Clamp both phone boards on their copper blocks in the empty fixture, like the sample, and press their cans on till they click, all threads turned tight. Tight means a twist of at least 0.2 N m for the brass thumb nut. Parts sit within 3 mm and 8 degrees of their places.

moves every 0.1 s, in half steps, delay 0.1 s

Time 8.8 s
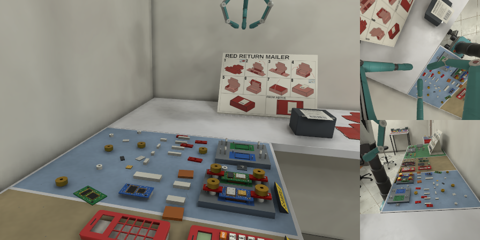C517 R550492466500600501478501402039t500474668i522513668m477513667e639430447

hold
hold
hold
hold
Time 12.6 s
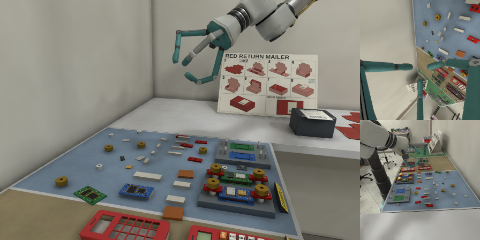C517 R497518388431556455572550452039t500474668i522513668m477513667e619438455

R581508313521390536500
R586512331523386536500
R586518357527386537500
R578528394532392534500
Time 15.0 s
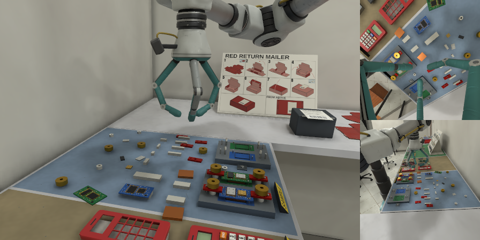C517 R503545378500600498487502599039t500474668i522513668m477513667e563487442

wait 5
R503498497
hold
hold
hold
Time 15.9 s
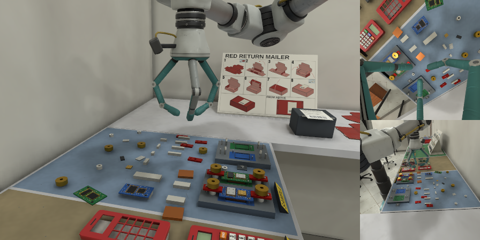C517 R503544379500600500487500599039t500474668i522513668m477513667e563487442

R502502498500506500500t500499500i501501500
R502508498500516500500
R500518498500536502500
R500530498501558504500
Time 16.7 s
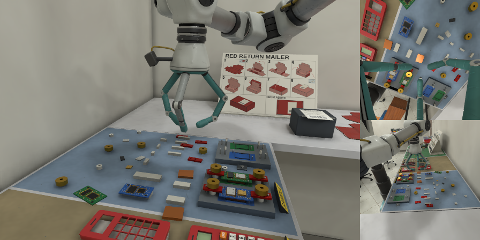C517 R502553379497600500539501592041t500473668i523514668m477513667e567492441

R500548498497590507500
R500546498497590507500
R501546496497588505500e532538487
R501546496495588505500
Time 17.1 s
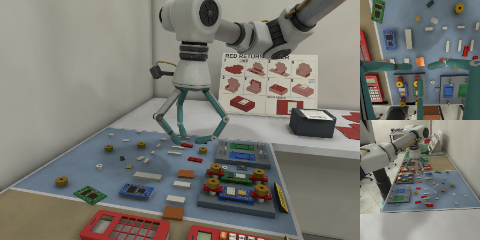C517 R502561379494600500579505561041t500473668i523514668m477513667e571497439

R499548496495590505500
R500546498495588505500
R500544498495582505500
R500536498495570505500
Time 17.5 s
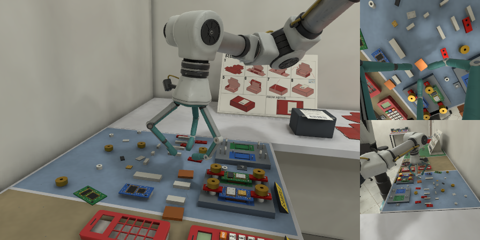C517 R501569379492600501599508515041t500473668i523514668m477513667e575504436

R502528498495550505500
R502516498497530503500
R502510498
hold
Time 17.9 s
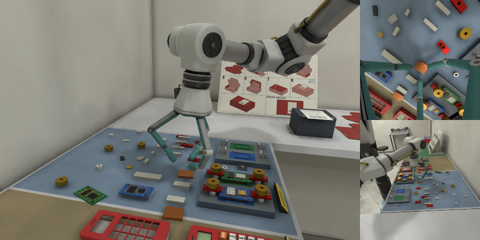C517 R501573379490599500599510492041t500473668i523514668m477513667e578507434

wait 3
R502498498
hold
hold
R502502498
R502506498
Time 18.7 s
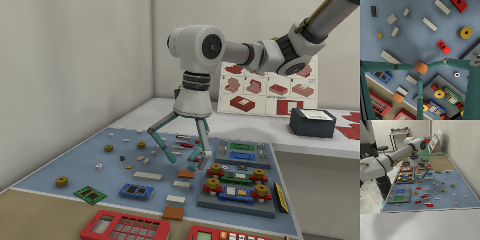C517 R501574379490599500599510491041t500473668i523514668m477513667e578507434

R500516498
R500524498
R500528498500502500500
R500528498t500503500i498498500m502498500
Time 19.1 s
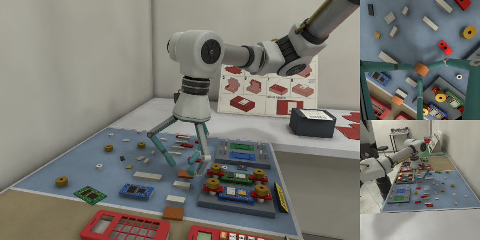C517 R501577379490599500599510491041t500473668i523514668m477513667e578507434

R502520498t500505500i496497500m504497500
Rt500505500i496497500
Rt500505500i496498500m504498500
Rt500501499i498500499m501500499
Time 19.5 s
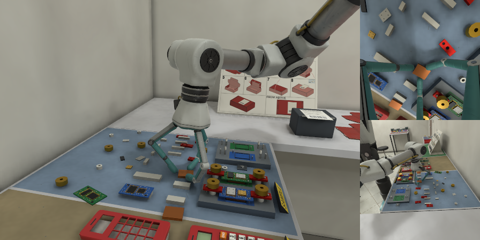C517 R501580379490599500599510491032t500478668i520511668m480511668e579508433

R503498497t500503498i496498498m505498498
Rt500504497i493497496m507497496
R505498497t500505497i492496496m508496496
hold
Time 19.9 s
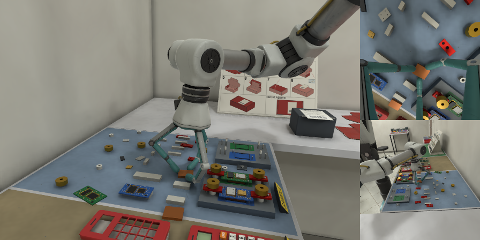C517 R501580379490599500599510491028t500483665i520509667m480509667e579508433

R506498499
hold
R503494497
R502490498
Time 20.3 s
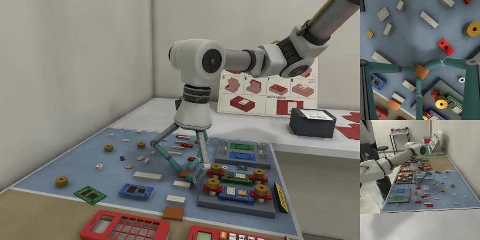C517 R502580379490599500599510491026t500484664i520508667m480508667e580508433

R502486498
R502480498
R502476498
R501472496
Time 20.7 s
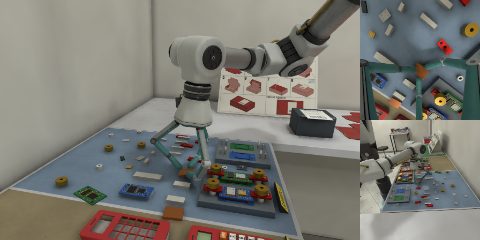C517 R502578379490599500599510491026t500484664i520508667m480508667e579508433

R501474496
R502478498
R502484498
hold
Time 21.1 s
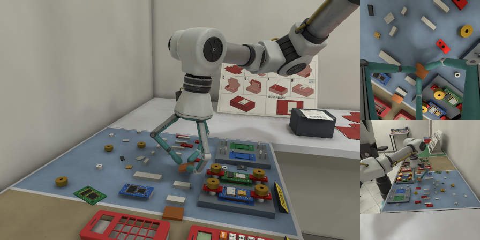C517 R502574379490599500599510491026t500484664i520508667m480508667e578507434

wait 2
R502498498
hold
R500498500500500502500
R497496503501500504500
R490496509503500512500
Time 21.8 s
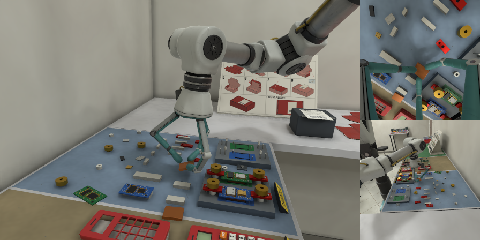C517 R501574379489599500599511491026t500484664i520508667m480508667e579506434

R480496519502500520500
R469498528504500528500
R463502535504500534500
R466504530503500530500
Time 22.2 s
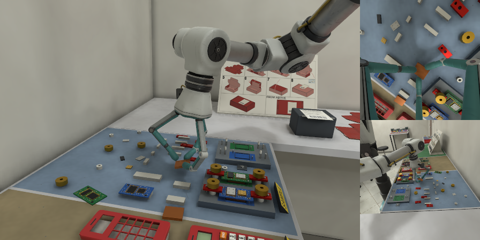C517 R498574382481598502598519491026t500484664i520508667m480508667e582505436

R480504519502500520500
R490502509501500512500
R495504503
R495508503501500506500
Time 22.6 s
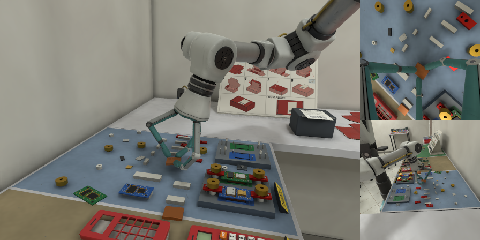C517 R492575386468595503594532491026t500484664i520508667m480508667e586503438

R493510506502500508500
R493512506502500508500
R493512506502500508500
R495510505499500506500
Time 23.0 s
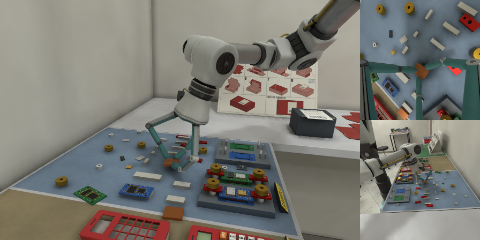C517 R491577388464593503593537491026t500484664i520508667m480508667e588503439

R495510503499500506500
R495506503
R498504500501500504500
hold
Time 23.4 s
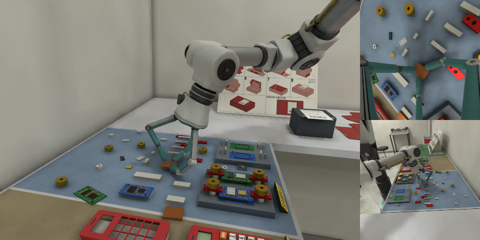C517 R489579389461592503592539491026t500484664i520508667m480508667e590503439

hold
hold
hold
Rt500497501i495500498m505500498
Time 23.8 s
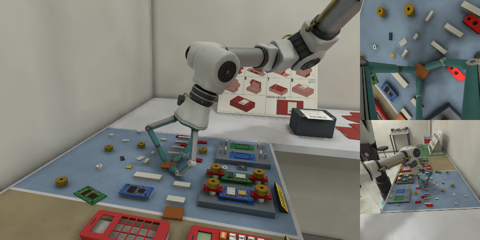C517 R489579389460592503591540491026t500484664i520508667m480508667e590503439

Rt500492503i500503500m500503500
Rt500489504i504505501m496506501
Rt500491503i505505501
Rt500495501m496503501
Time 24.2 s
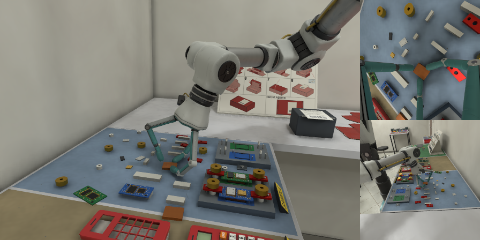C517 R489579389460592503591540491037t500475667i522512667m478512667e590503439

Ri501501500
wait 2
R502494498
R500488498t500501499m501499499
R498478498499500496500t500501500i499500500
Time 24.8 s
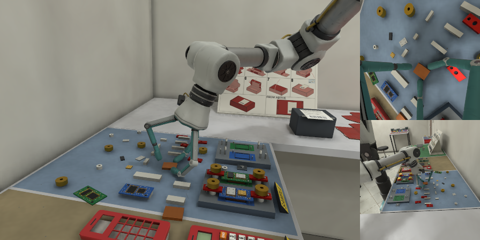C517 R489578389460592503591540491043t500472668i524514668m476514668e590503439

R496472499500500492500m501500500
R492472500500500484500
R489476498499498478500
R487482497498498474500
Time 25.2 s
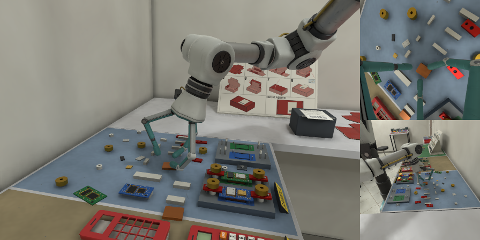C517 R489575389467594503594533491041t500473668i523514668m477514668e585503438

R487486497496498474500
R491490498498500482500
R496496499499500488500
hold
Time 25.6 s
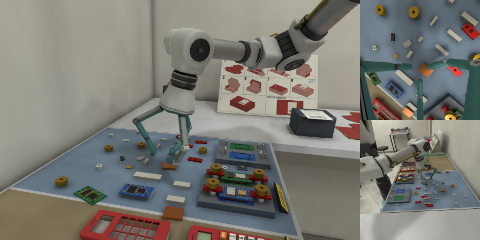C517 R487573389478597502597522492041t500473668i523514668m477514668e579504437

R502502498
hold
hold
hold
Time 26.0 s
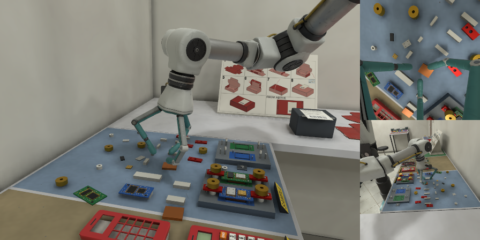C517 R487574389480598502598520492041t500473668i523514668m477514668e577504436

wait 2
R502500498
R502504498
R503514497
R503522497
R505528497
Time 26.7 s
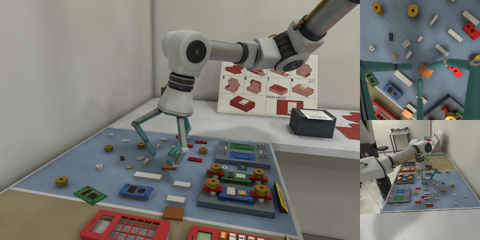C517 R487575389480598502598521492041t500473668i523514668m477514668e577504436

R503526497t500503500i498498500m502498500
R503518497t500505500i496497500m504497500
R502508498t500505500i496497500m504497500
Rt500505500i495498500m505498500
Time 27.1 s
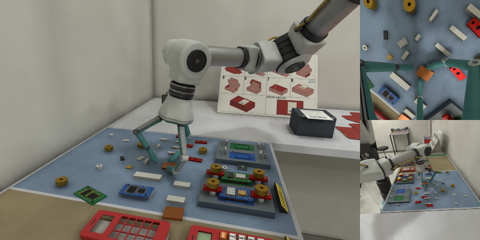C517 R488580389480598502598520492033t500477668i520511668m480511668e578506435

R504500499t500501499i499500499m501499499
Rt500502498i496498498m504498498
R504500499t500504497i493497496m507497496
R503498497i492497496m508497496
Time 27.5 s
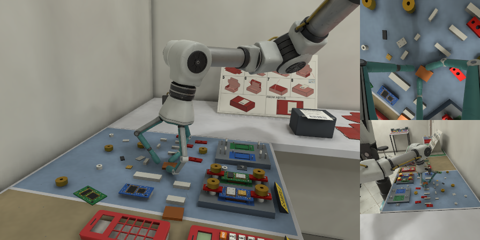C517 R488580389480598502598520492030t500481666i520510667m480510667e579506435

R505498497t500503498i492497496
R505496497
Ri492498497
R503494497
